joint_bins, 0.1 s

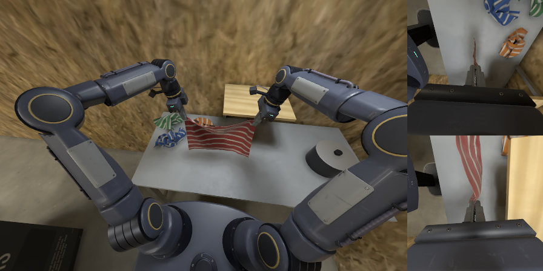R joints -8 25 1 82 -8 74 101, 500 -160 340, 0 22 -98, 100 1 0, 2. L joints 22 31 46 83 -29 79 -63, 497 168 339, 0 -22 -98, 100 1 0, 2. Torso joints 584. Base. Head 8 52. Camera 48 11 791, 61 9 -79, 14 -99 0

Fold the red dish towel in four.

128 128 128 128 128 128 127 0 131 130 132 128 125 129 129 6 128 128 128 128 128 128
